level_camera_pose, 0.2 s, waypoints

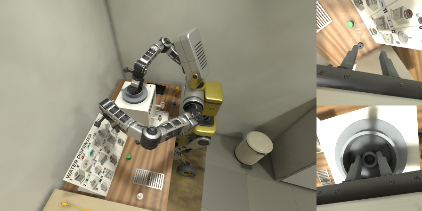R -172 724 755, -29 96 6, 19 0 98, 34. L -272 801 509, 0 100 0, -58 0 82, 50. Base. Camera 1066, -1 76 65, 100 1 0
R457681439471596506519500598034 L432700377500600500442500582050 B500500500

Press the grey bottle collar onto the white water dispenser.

R457682439471596505519500598000
